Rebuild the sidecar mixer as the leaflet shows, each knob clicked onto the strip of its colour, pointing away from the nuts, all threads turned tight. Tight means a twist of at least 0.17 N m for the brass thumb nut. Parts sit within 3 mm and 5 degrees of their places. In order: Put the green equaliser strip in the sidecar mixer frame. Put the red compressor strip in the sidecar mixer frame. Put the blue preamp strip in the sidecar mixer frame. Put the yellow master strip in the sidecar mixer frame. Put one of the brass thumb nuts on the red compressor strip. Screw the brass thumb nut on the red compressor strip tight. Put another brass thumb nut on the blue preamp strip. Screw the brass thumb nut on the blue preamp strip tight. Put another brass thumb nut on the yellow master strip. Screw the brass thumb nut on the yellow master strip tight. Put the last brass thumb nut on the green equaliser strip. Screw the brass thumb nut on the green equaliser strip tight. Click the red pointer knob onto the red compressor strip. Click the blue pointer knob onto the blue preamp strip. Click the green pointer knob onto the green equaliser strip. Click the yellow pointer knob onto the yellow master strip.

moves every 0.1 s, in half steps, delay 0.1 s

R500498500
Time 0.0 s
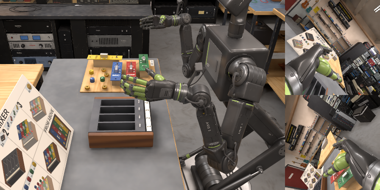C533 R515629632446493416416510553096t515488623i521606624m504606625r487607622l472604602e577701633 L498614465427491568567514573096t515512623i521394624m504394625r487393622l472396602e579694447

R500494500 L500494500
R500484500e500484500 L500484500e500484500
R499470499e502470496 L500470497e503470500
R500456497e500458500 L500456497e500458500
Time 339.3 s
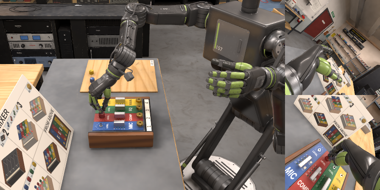C533 R464660479500600500407500463000t515541625i524551625m506553625r490540566l479539560e496597564 L549584421405491530528513595096t515512623i521394624m504394625r487393622l472396602e629664440

R501518501t501514494i498492497m500494497l501500497
R501516504t501505498i499497499m500498499r500500497
R501504504t501509497i499495499m500497499r500500497l501501497e500498497
R501490504t501511496i498495498m499497498l500500498e501486501
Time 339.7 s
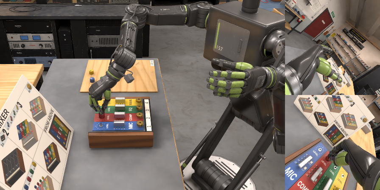C533 R464662479500600499407500463000t515543624i524550625m506551624r490540563l479539557e496598564 L550584421405491530528514595096t515512623i521394624m504394625r487393622l472396602e630664440

R500488503t501504498i499501499m500502499r500500499l501500500
R503490503t500490500i501511500m500512500r500500502l500500502
Rt500481501i502518500m500516501l500500504
Rt500481501i500514500m500516501r500500502
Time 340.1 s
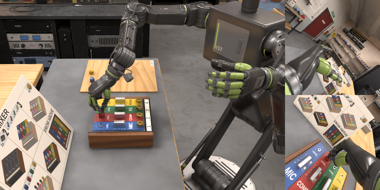C533 R464661479500600500407500463000t515542623i523553625m506555624r490540562l479539556e496596564 L549584421405491530528513595096t515512623i521394624m504394625r487393622l472396602e629664440

Ri499511500m500509501r500500502
Ri499505500r500500502l500500501
Rr500500502
hold
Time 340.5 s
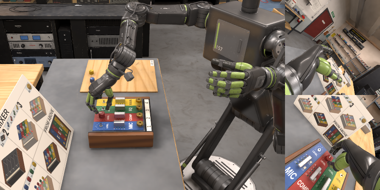C533 R464660479500600500407500463031t515524624i523569625m506570625r490540565l479539559e496596564 L549584421405491530528513595096t515512623i521394624m504394625r487393622l472396602e629664440

hold
R501500501
R500516503
R499530501
R499524501
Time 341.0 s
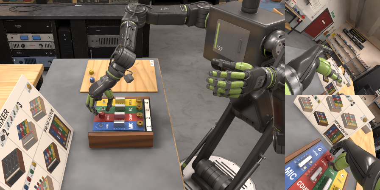C533 R464663479500600500407500464032t515523624i524570625m506570625r490540566l479539560e496597564 L549584421405491530528513595096t515512623i521394624m504394625r487393622l472396602e629664440

R501508501
hold
Rt500505500i500496500m500495500
hold
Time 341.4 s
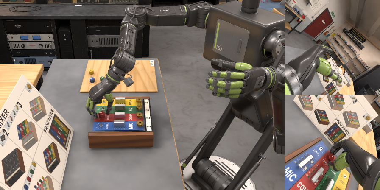C533 R464665479500600500407500463030t515524624i524569625m506569625r490540566l479539560e496599563 L549584421405491530528513595096t515512623i521394624m504394625r487393622l472396602e629664440

Ri500496500m500495500
Rt500503500i500495500m500495500
Rt500503500m500495500
Rt500499500i500495500m500494500
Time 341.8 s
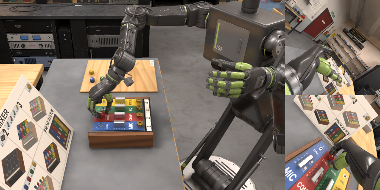C533 R464665479500600500407500463021t515528624i524564625m506563626r490540566l479539560e496599563 L549584421405491530528513595096t515512623i521394624m504394625r487393622l472396602e629664440

Ri500495500m500500499
Ri500495500
Rt500505499i500499499m500497498
Rt501511498i499498499m500493499r500501498l500500498
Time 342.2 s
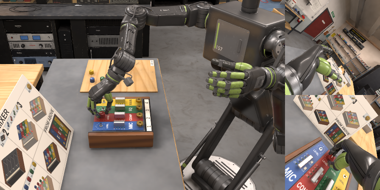C533 R463665479500600500407500463020t515526624i524560626m506563625r490540566l479539560e496599563 L549584421405491530528513595096t515512623i521394624m504394625r487393622l472396602e629664440

Rt501510498m500494499r500500497l501500497
R503496503t501510498i499496499
R501494501i499495498m499494497r500500497l501501497
R501492501t501510497m499493497r500500497
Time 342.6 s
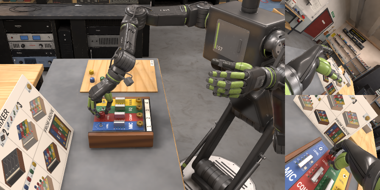C533 R464665479500600500407500463017t515529624i524561625m506561626r490540563l479539556e496599563 L549584421405491530528513595096t515512623i521394624m504394625r487393622l472396602e629664440

Rl500500498
Rt501511497r500500497l500500498
Rl500500498
R501496501i499495499r500501497l500501498
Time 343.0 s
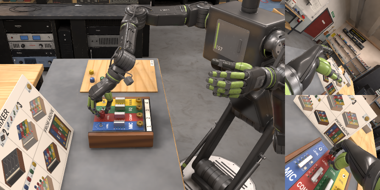C533 R464664479500600500407500463017t515529624i524561625m506561625r491540560l479540554e496599563 L549584421405491530528513595096t515512623i521394624m504394625r487393622l472396602e629664440

Rt500511497l500501498
Rt500512497i499494498r499501498
Rm500493497r499501499l500501499
R503490503500502500500l500501499
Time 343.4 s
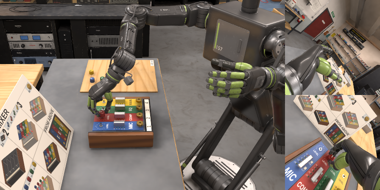C533 R464664479500600500407500463017t515529624i523561625m506561625r490541557l479541552e496599563 L549584421405491530528513595096t515512623i521394624m504394625r487393622l472396602e629664440

R503476503500508500500t501513497r500501499
R503474503500508500500
R503486503500504500500r500501499
Rm500492497
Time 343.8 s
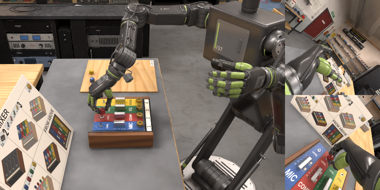C533 R464661479500600500405500467017t515529624i523561625m506561625r490542556l478542551e496597563 L549584421405491530528513595096t515512623i521394624m504394625r487393622l472396602e629664440

hold
hold
R500498503
hold
R500498503
hold
R500498503
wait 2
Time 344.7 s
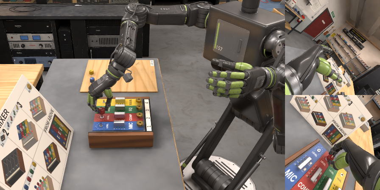C533 R464661479500600500405500468017t515529624i523561625m506560625r490543556l478542551e496597563 L549584421405491530528513595096t515512623i521394624m504394625r487393622l472396602e629664440

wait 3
R501502501500504500500
R503506500500506500500
R504510502
R504512502
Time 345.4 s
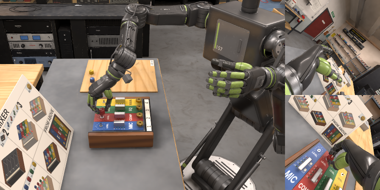C533 R464662479500600500405500470017t515529624i523561625m506560625r490543556l478542551e496597562 L549584421405491530528513595096t515512623i521394624m504394625r487393622l472396602e629664440

hold
hold
Rt500514496m500492496
hold
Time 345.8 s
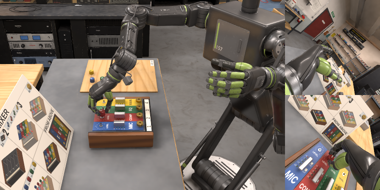C533 R464663478500600500405500470017t515529624i523561625m506560625r490543556l478542551e496598562 L549584421405491530528513595096t515512623i521394624m504394625r487393622l472396602e629664440

R501502501
R500506503
R500510503500502500500
hold
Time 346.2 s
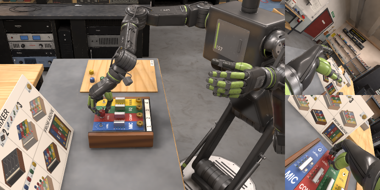C533 R464664479500600500405500470017t514529624i524560625m507561625r490543556l478542551e496599562 L549584421405491530528513595096t515512623i521394624m504394625r487393622l472396602e629664440

hold
hold
hold
R503498503t502510497i499496499m499493497
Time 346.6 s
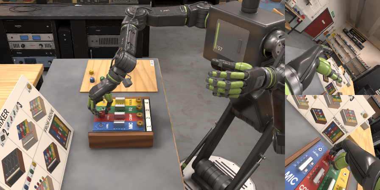C533 R464665478500600500404500471017t514529624i524560625m507561625r490543556l478542551e496599562 L549584421405491530528513595096t515512623i521394624m504394625r487393622l472396602e629664440

Rt501504499i500499499m500498499
Rt500499500i500501500m500501500
R501494504t499497500i500503500m501503500
R501478504t499495500i500505500m500504500
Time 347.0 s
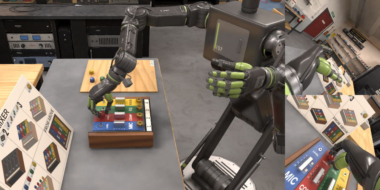C533 R464665479500600500404500471019t514528624i524562625m506562625r490543556l478542551e496599562 L549584421405491530528513595096t515512623i521394624m504394625r487393622l472396602e629664440

R501464501t500495500i500507500m500507500r500500503l500498504e501478501
R501472501499500501500t501498500i500505500r500499504l500499503
Rt501500500m500503500r500498507l501498506
Rr500499504l500500503
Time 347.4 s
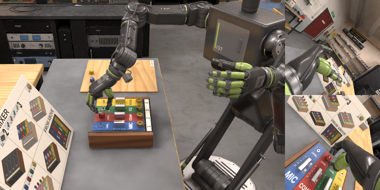C533 R464660479500600500404500471030t514523624i524569625m507569625r490542558l478540553e496596562 L549584421405491530528513595096t515512623i521394624m504394625r487393622l472396602e629664440

Rt501506500i500496500m500495500r500499506l501499505
Rt501505500
Rt500505500m500495500
Rt500504500i500496500m500495500
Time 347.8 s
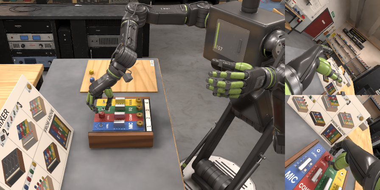C533 R464660479500600500404500471023t515528624i524566625m507566625r490540565l479539559e496596562 L549584421405491530528513595096t515512623i521394624m504394625r487393622l472396602e629664440

Rm500495500
Rt500503500i500496500m500495500
Rt500504500i500496500m500495500
Ri500496500m500495500
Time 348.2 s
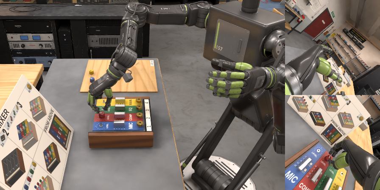C533 R464660479500600500404500471014t515531624i524562625m507560625r490540566l479539560e496596562 L549584421405491530528513595096t515512623i521394624m504394625r487393622l472396602e629664440

Rt500504500i500496500m500495500
Rt500504500i500496500m500495500
Rt500504500i500496500m500495500
Rt500504500i500496500
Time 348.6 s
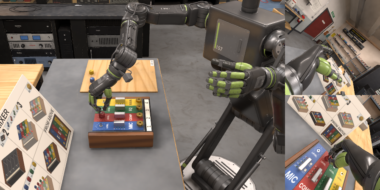C533 R464660479500600500404500471003t515537624i524556625m507553625r490540566l479539560e496596562 L549584421405491530528513595096t515512623i521394624m504394625r487393622l472396602e629664440

Rt500504500i500495500
R500506503t500504500i500496500
R500514503t500501500i500499500
R501518501t500506498i499498499m499497498r500500499l500500499
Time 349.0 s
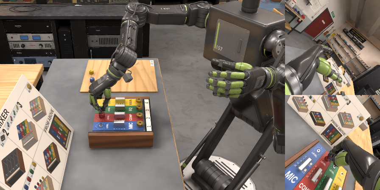C533 R464661479500600500404500471000t515540624i524552625m507551625r490540566l479539560e496597562 L549584421405491530528513595096t515512623i521394624m504394625r487393622l472396602e629664440

R501514501t501512496i498495498m499494497r500500497l500500497
R503502503t502515494i498494497m499493496
R501488504t502514495i499494498m500494497l501500498
R497484503t501505497i500501499m500501499l501500500
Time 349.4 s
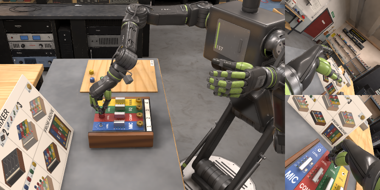C533 R464662479500600500404500471000t515542624i523550625m506549625r490540564l479539557e496598562 L550584421405491530528513595096t515512623i521394624m504394625r487393622l472396602e629664440

Rt500491500i501509500m500512500r500500502l500500502
Rt500481501i501517501m501518501
Ri501513501m500518501r500500502
Rt500488501i500511501l500500501
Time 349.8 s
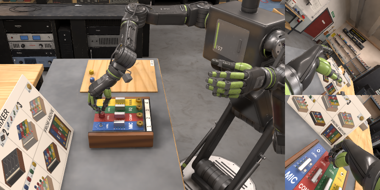C533 R464660479500600500404500471017t515531624i524563625m507563625r490540565l479539559e496597562 L549584421405491530528513595096t515512623i521394624m504394625r487393622l472396602e629664440

Rr500500501
hold
hold
R503498503
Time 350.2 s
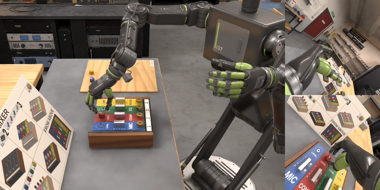C533 R464660479500600500404500471031t515524625i524570626m506570625r490540566l479539559e496597562 L549584421405491530528513595096t515512623i521394624m504394625r487393622l472396602e629664440

R503500503
R500516503
R499530501
R500524500
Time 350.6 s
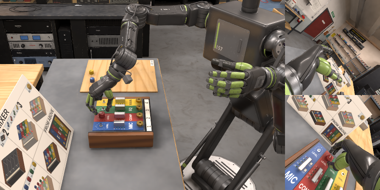C533 R464663479500600500404500471031t515524625i524570626m506570625r490540566l479539559e496598562 L549584421405491530528513595096t515512623i521394624m504394625r487393622l472396602e629664440

hold
hold
Rt500507500i500493500m500495500
R501496504
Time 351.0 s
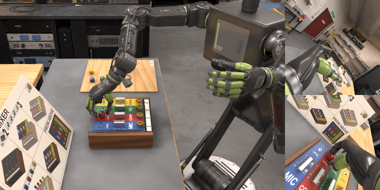C533 R464665478500600500404500471031t515524625i524570626m506570625r490540566l479539559e496599562 L549584421405491530528513595096t515512623i521394624m504394625r487393622l472396602e629664440

Rt500506500i500493500m500495500
Rt500505499i500493499m500495500
Rt500500499i500495499m500495500
Ri499498499m500495500
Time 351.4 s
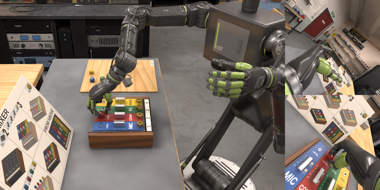C533 R464665479500600500404500471018t515529625i525562626m506563625r490540566l479539559e496599562 L549584421405491530528513595096t515512623i521394624m504394625r487393622l472396602e629664440

Rm500495500
Rt500504499i499497499m500499499
Rt500510498i499495499m500498498r500500498l500500499
Rr500500497l501500497
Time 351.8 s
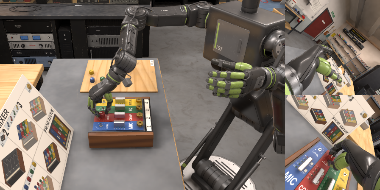C533 R463665479500600500404500471018t515528624i524561625m506561625r490540566l479539559e496599562 L549584421405491530528513595096t515512623i521394624m504394625r487393622l472396602e629664440

Rt501510498i499495499m500497499
R501496501t501510498i499494498m500496499r500500497l501501497
R501494501r500500497
R501492501l500500498
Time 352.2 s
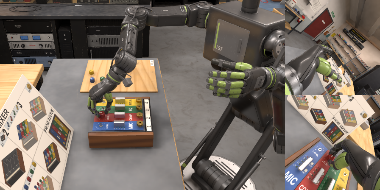C533 R464665479500600500404500471017t515529624i524561626m506561625r490540562l479540556e496599562 L549584421405491530528513595096t515512623i521394624m504394625r487393622l472396602e629664440

Rr500500497l500500498
R500496503
Rr500501497l500501498
hold
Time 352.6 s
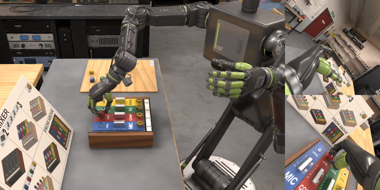C533 R464664479500600500404500471017t515529624i524561625m506561625r490540559l479540553e496599562 L549584421405491530528513595096t515512623i521394624m504394625r487393622l472396602e629664440

hold
R501486504500512500500t501514496i499492498m499494497r499501499l500501499
R501474504500524500500e505484479
R501470501500528500500t502515495i499491497m500493497r500501499l500501499
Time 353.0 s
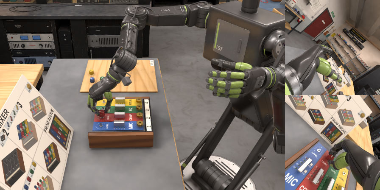C533 R463662479500600500403500477016t514530624i524560626m506561625r490541557l478541552e496599561 L549584421405491530528513595096t515512623i521394624m504394625r487393622l472396602e629664440

R501476501500524500500r500501499
R501486501500514500500
hold
hold
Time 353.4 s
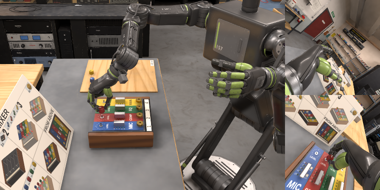C533 R463658479500600500400500491016t514530624i525560625m507561625r490542556l478542551e497596558 L549584421405491530528513595096t515512623i521394624m504394625r487393622l472396602e630664440

hold
R503510503500504500500
R504522502500508500500
R504522502
R503516503
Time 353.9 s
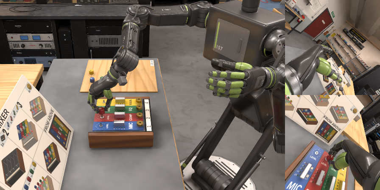C533 R464662479500600500400500495016t514530624i525560625m507561625r490542556l478542551e498598556 L549584421405491530528513595096t515512623i521394624m504394625r487393622l472396602e630664440

R500508503
hold
Rt503515496r500501499
hold
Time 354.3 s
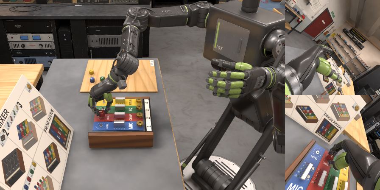C533 R464664479500600500400500495015t514530624i525560625m507561625r490542556l478542551e498599556 L549584421405491530528513595096t515512623i521394624m504394625r487393622l472396602e630664440

hold
hold
R501506504500498500500t503520493i497489496m499491496
R501514504500496500500t503522493i497488496m499490496
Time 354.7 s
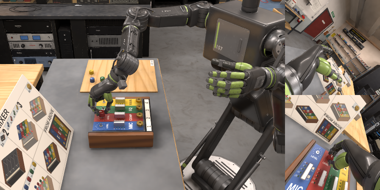C533 R464664479500600500400500495016t515530624i525560625m507561625r490543556l478542551e498599556 L549584421405491530528513595096t515512623i521394624m504394625r487393622l472396602e630664440

R500518503
R500518503
R503524503t503525491i497487495m499490496
R501530504t504528489i497486494m499489495
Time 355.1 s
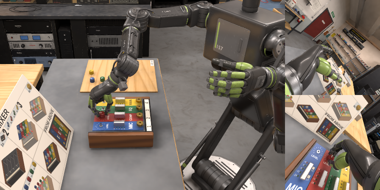C533 R464665479499600499400499493015t515530624i524559625m506560624r490543556l478542551e498600556 L550584421405490530528514595096t515512623i521394624m504394625r487393622l472396602e630664440

Rt505531488i497484494m500488495
Rt504531487m500487494
Rt504531488
R503522503
hold
